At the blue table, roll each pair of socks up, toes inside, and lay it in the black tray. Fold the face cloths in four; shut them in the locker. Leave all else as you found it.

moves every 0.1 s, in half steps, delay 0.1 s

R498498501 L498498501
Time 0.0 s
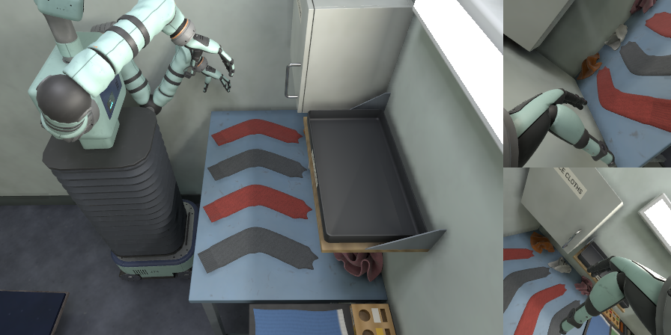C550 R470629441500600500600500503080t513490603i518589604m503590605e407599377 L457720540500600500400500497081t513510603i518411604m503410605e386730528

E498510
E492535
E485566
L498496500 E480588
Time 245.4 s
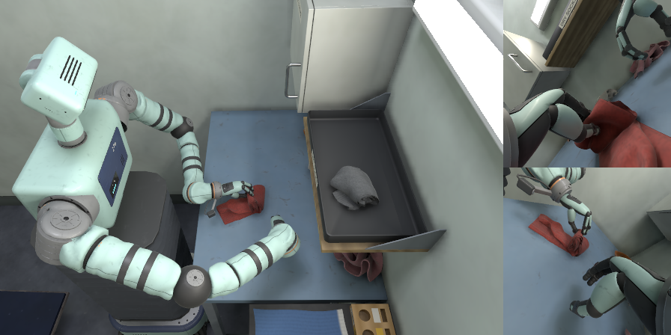C550 R513751387499600509499491600039t512513604i517566605m504566605e460686320 L492754429566573517429568481003t513473605i518457606m503457607e425725488

hold
L496500500
R498498500500500500500
hold
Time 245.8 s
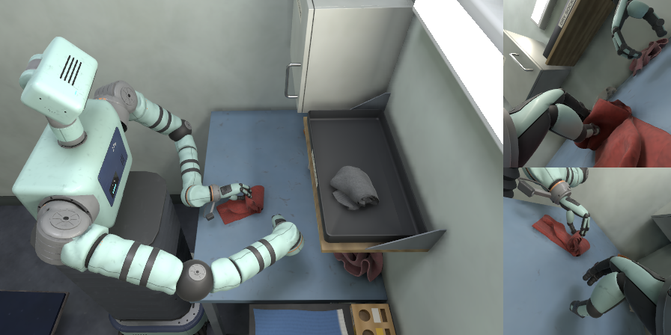C550 R514751387500600508493492599039t512513604i517566605m504566605e461686323 L490756428566573518430568480003t512473605i518457606m503457607e423727486

hold
R496496502
hold
L498498500500498504500t505466483i497522489m501513492
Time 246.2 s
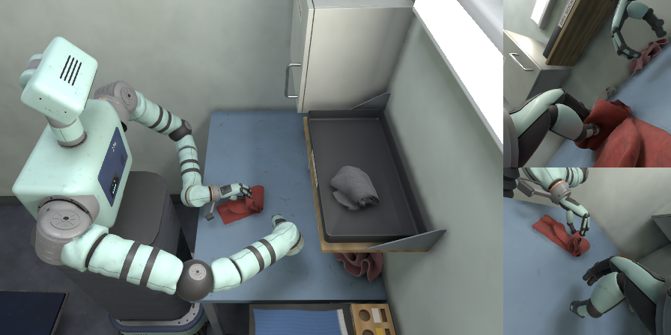C550 R514751387500600508493492599039t512513604i517566605m504566605e461686323 L490756428566573518430568480003t512473605i518457606m503457607e423727486

L496498500497498510500t502487495i499501498m500495498
L494498501497500514500t500514500i500474501m500477499e506494505
L494500501496500516500t500524500i500471500m500472498
L494500501494500518500t501529500i499473499m501474498
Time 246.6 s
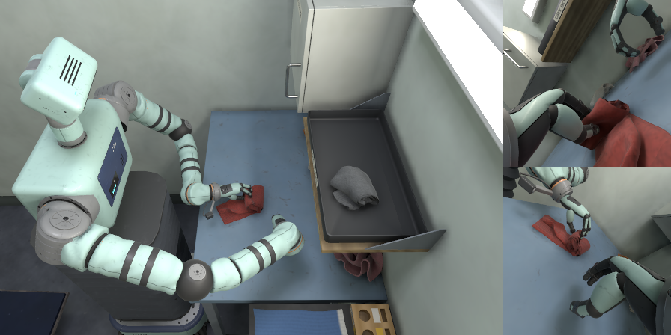C550 R514751387500600508493492599039t512513604i517566605m504566605e461686323 L489757428559579517424562479018t513475604i518445607m503445607e423726487

L494498501494500518500t500518499i500484497m500484498
L494498499494500516500t500507499i500493498m500493499
L494500499496500516500t500501500i500498500
L494500501496500516500t500499500
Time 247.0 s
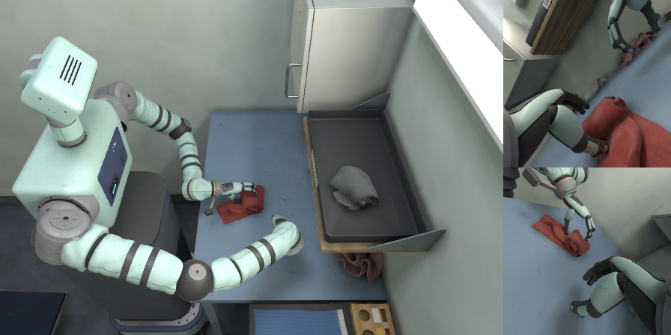C550 R514751387500600508493492599039t512513604i517566605m504566605e461686323 L488757428549586514417551476061t513498604i518424605m503424605e423726487

L494498501494500516500
L494498499494500518500
L494498499496500518500e506496501
L492496499496500518500
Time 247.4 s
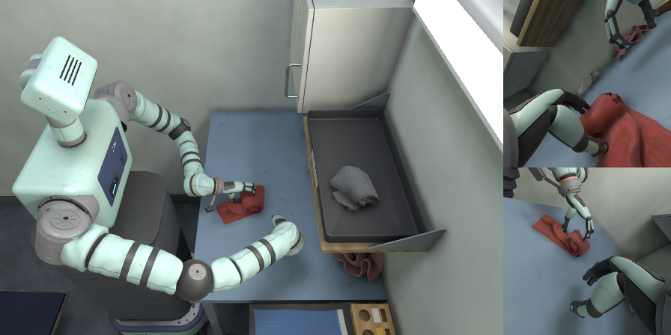C550 R514751387500600508493492599039t512513604i517566605m504566605e461686323 L486758428537592510411538475060t513497604i517424606m503424605e422726488

L492496497494500518500
L492496497494500516500
L492496499496500516500
L492496499496500518500
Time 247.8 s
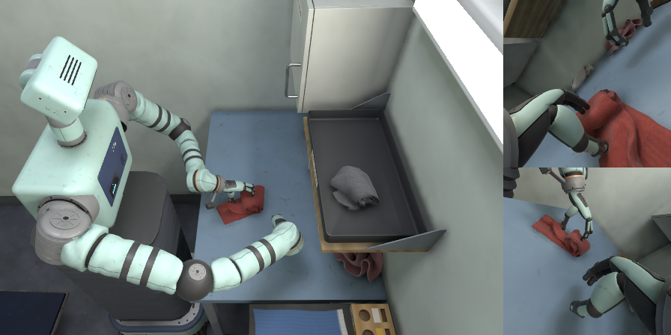C550 R514751387500600508493492599039t512513604i517566605m504566605e461686323 L485758428525597507407526474060t513497604i517424606m503424605e422726487

L492496497494500518500
L492496497494500518500e507500495
L492498497496500518500
L496490500496500518500
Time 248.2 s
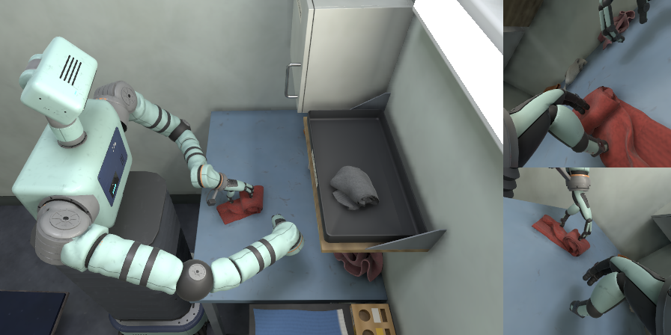C550 R514751387500600508493492599039t512513604i517566605m504566605e461686323 L483758427511599503404511473060t513497604i517424606m503424605e422727486

L504476502494500520500
L510468503494500520500
L512468503494500520500
L512468503494500520500e524492484
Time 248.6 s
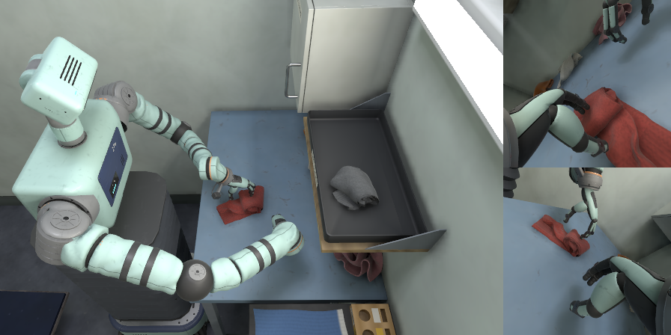C550 R514751387500600508493492599039t512513604i517566605m504566605e461686323 L484753427496600499404496473060t513497604i517424606m503424605e424727484

L512468503494500520500
L518474506496502520500
L523488508496506520500
L527496509496508520500
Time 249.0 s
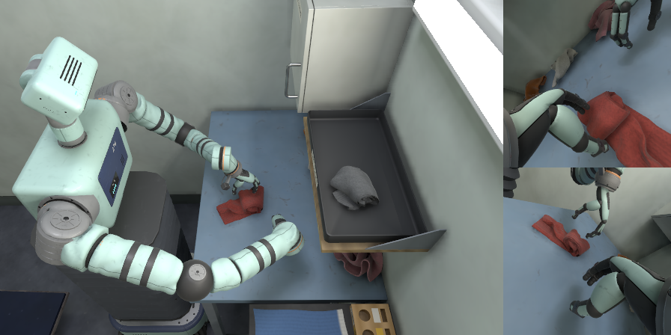C550 R514751387500600508493492599039t512513604i517566605m504566605e461686323 L487748428480598495405480475060t513497604i517424606m503424605e429726480

L529500509496508520500
L531500509496508518500
L531500509496508518500
L529498509496508520500
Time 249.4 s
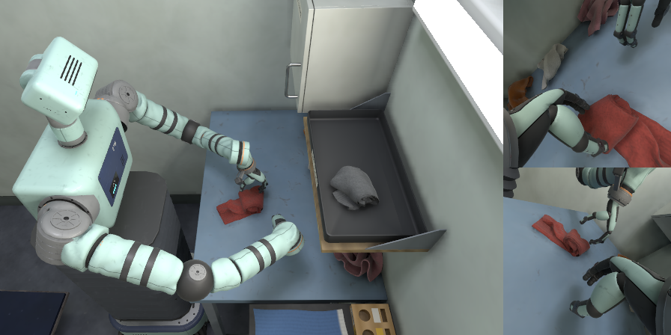C550 R514751387500600508493492599039t512513604i517566605m504566605e461686323 L494749430465594494408465482060t513497604i517424606m503424605e435721479

L529500509496508520500
L522498506497506514500
L508496503
L500496500500502500500
